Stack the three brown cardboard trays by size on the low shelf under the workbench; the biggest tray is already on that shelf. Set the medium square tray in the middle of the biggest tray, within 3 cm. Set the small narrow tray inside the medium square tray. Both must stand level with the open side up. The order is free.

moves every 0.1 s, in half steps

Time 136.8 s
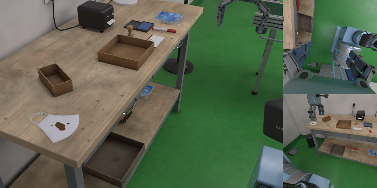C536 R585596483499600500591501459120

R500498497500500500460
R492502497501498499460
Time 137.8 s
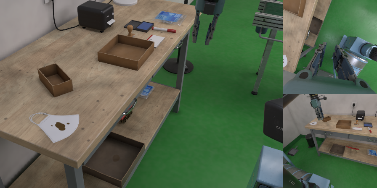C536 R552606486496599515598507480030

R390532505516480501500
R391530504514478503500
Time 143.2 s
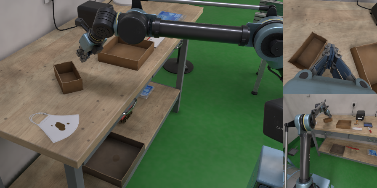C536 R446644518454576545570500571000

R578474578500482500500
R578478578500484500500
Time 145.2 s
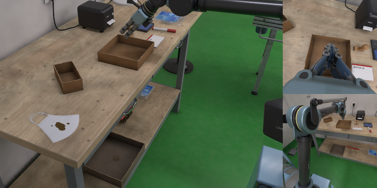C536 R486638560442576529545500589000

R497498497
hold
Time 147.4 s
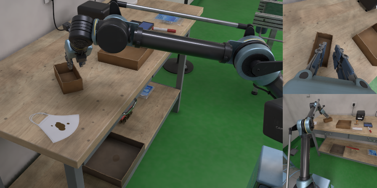C536 R439643501473577558590500543030

hold
hold
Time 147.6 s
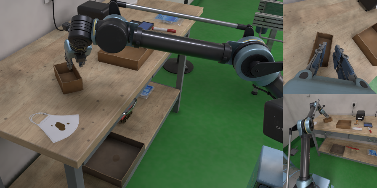C536 R439643501473577558590500543030

hold
R501510504
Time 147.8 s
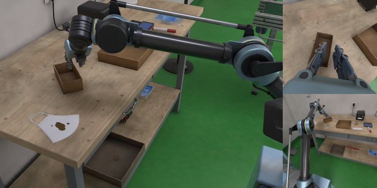C536 R439644501473577558590500543030

R503522511500498500500
R500538520
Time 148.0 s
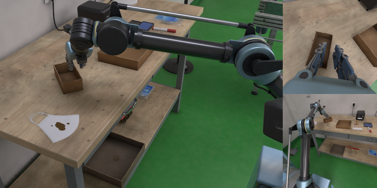C536 R439647503472577558590500544030

R497548523500498500500
R494550520
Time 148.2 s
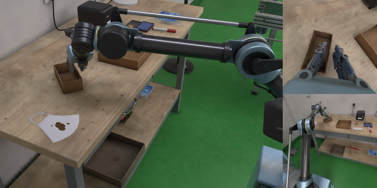C536 R439652506472577558590500544030

R493542513
R493528507
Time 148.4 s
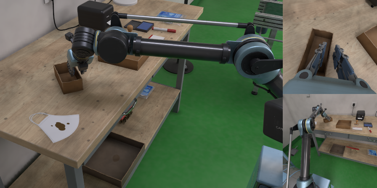C536 R438656507471576558590500545030

R496516504500500500500
R499506501
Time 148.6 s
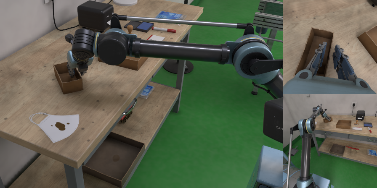C536 R438658508471576558590500545030

hold
R499500499
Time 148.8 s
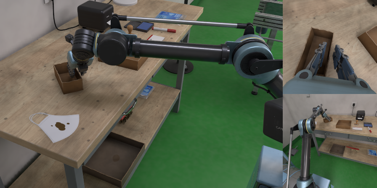C536 R438658508471576558590500545030

R499500499500500500470
hold
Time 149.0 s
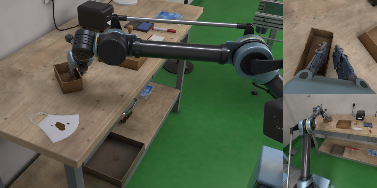C536 R438658508471576558590500545022

hold
hold
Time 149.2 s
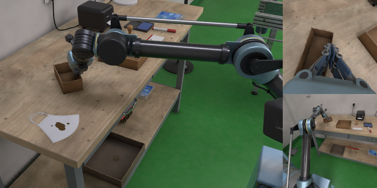C536 R438658508471576558590500545002

hold
hold
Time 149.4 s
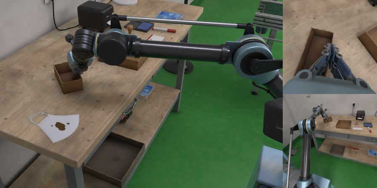C536 R438658508471576558590500545002

R499492499
R500480500
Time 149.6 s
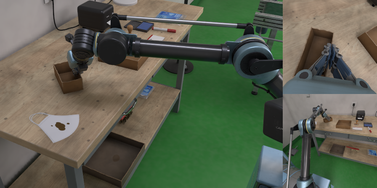C536 R438657508471577558590500545002

R508464509500496500500
R523450526500490500500
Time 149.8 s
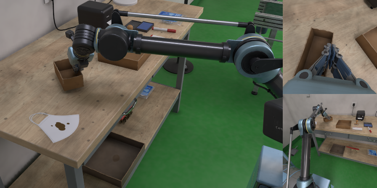C536 R439653510470577557589500546002

R541444547500482500500
R556450565500476500500
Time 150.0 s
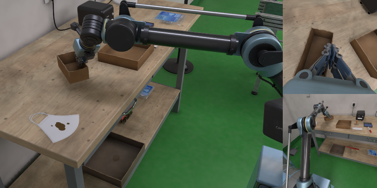C536 R444647515467577555585500552002

R566458575500472500500
R568464579500472500500
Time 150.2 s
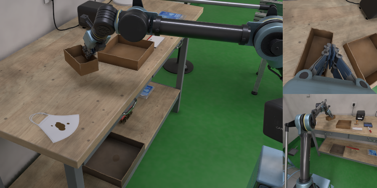C536 R451643524461577551579500561002

R569470581500474500500
R571476582500474500500
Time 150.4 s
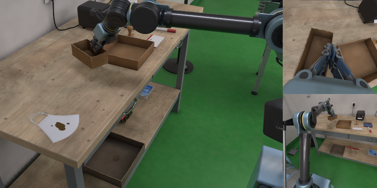C536 R458640533456577547573500568002

R571480582500472500500
R569486584500472500500
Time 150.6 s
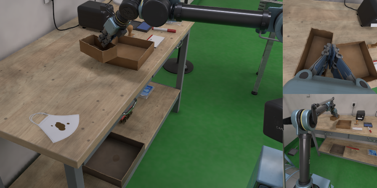C536 R466638542452577542565500576002

R566490581500476500500
R561494575500478500500
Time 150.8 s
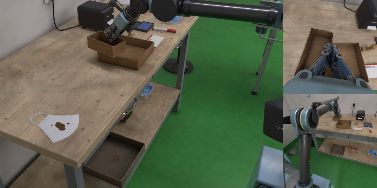C536 R473637550448577538559500581002

R552498564500480500500
R544502552500484500500
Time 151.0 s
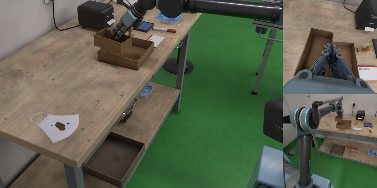C536 R478637557445576534553500585002

R531502537501488499500
R518500521
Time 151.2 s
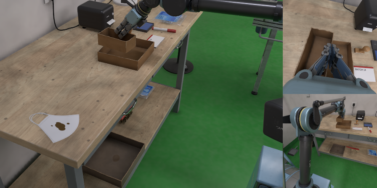C536 R481638561444577532549500587002

R508500509500496500500
R503500503
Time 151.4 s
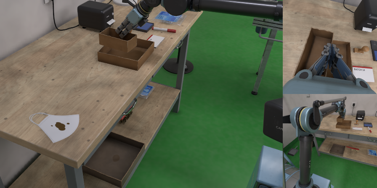C536 R482638561444576531548500588002

hold
hold
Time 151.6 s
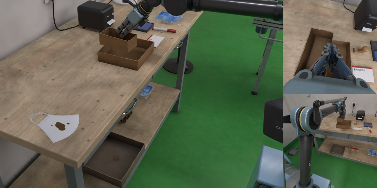C536 R482638562444576531548500588002

R504500507500498500500
R513504518500494500500
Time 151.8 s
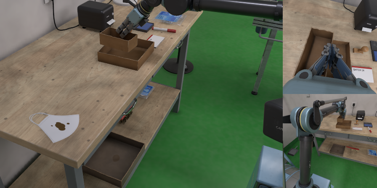C536 R483638563443576531547500588002

R525510537500490500500
R532516547500486500500
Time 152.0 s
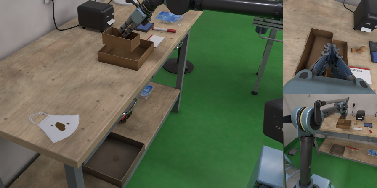C536 R486640567442576528544500590002

R532530547499486499500
R523546534499490499500
